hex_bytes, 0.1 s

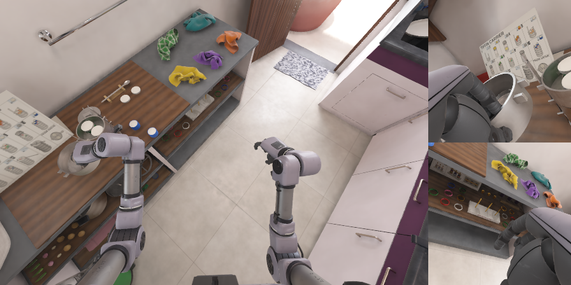R 212 681 210, -1 100 2, -46 -2 89, 39, tips 15 10 124, 24 84 126, 5 43 74, -11 40 66, -27 37 59. L -477 625 194, -33 94 0, 94 33 -1, 0, tips 16 -37 123, 21 -53 125, 5 -49 124, -11 -51 121, -31 -63 109. Base. Camera 856, 0 93 36, 100 0 0

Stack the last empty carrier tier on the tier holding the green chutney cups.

8008008008008008009948008008008008008008008008008008008008008008008EB88F78B7F87F27D5FFF80080080080080080080080080080080080080C80B804800800800
